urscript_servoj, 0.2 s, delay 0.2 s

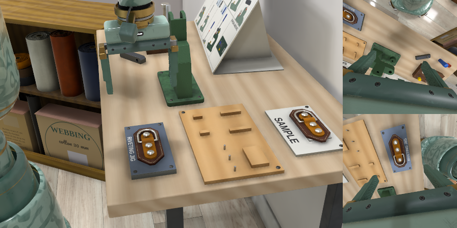R joints -27 132 13 135 108 -53 1, 357 -301 132, 0 0 -100, -97 25 0, 110. L joints 120 4 -101 97 -100 95 -119, 409 -51 234, 0 0 -100, 0 100 0, 110. Torso joints 277. Camera 124 -981 499, 34 78 -52, 91 -42 -4
servoj([-0.4695, 2.3019, 0.2187, 2.3587, 1.8819, -0.9267, 0.0193]) # right
rq_move(0) # right
servoj([2.0869, 0.0658, -1.7541, 1.6941, -1.7421, 1.6515, -2.0715]) # left
rq_move(0) # left
set_torso([0.277])

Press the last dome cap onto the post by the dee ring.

servoj([-0.4582, 2.3025, 0.2164, 2.3597, 1.8989, -0.9341, 0.0109]) # right
